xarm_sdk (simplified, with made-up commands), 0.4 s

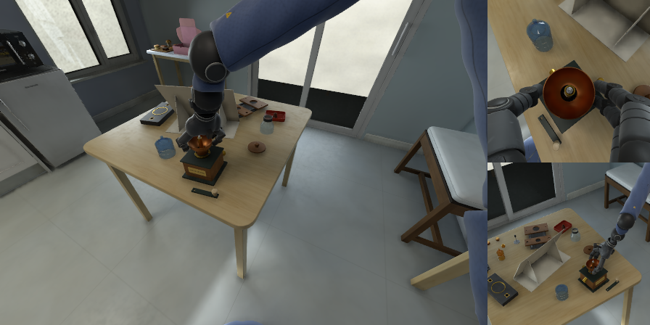R 695 142 148, 43 27 -86, 51 -86 -1, 87, tips 0 -57 176, 15 55 178, -15 52 178. Base. Camera 139 -5 555, 74 -2 -68, -3 -100 0
arm.set_servo_cartesian([694.7, 142.4, 147.7, -179.3, -30.2, 30.6])
arm.set_gripper_position(487)
arm.move_thumb(0.0, -56.7, 176.5)
arm.move_index(15.2, 54.6, 178.2)
arm.move_middle(-15.2, 51.5, 177.8)
base.move(0.0, 0.0, 0.0)

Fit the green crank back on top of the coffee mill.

arm.set_servo_cartesian([694.2, 141.6, 179.4, -179.3, -30.2, 30.6])
arm.set_gripper_position(422)
arm.move_thumb(0.0, -47.9, 176.6)
arm.move_index(15.2, 47.6, 178.3)
arm.move_middle(-15.2, 45.9, 177.9)
